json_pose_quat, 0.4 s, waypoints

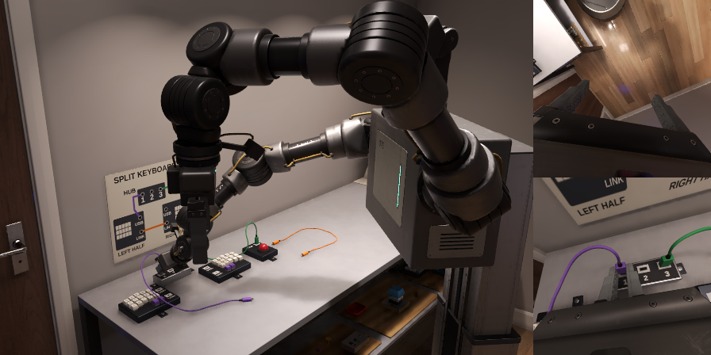R 712 -405 55, 52 -57 -64, -74 -68 0, 16. L 534 348 494, 0 0 -100, 0 100 0, 110. Base. Camera 487 1058 816, -7 -95 -30, -100 7 0
{"right": {"position": [0.712, -0.405, 0.055], "rotation": [0.169, 0.828, -0.366, 0.390], "gripper": 0.016}, "left": {"position": [0.534, 0.348, 0.494], "rotation": [0.000, 0.000, -1.000, 0.000], "gripper": 0.110}, "base": [0.000, 0.000, 0.000]}

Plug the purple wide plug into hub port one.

{"right": {"position": [0.712, -0.404, 0.037], "rotation": [0.168, 0.832, -0.364, 0.384], "gripper": 0.000}, "left": {"position": [0.534, 0.349, 0.494]}, "base": [0.000, 0.000, 0.001]}
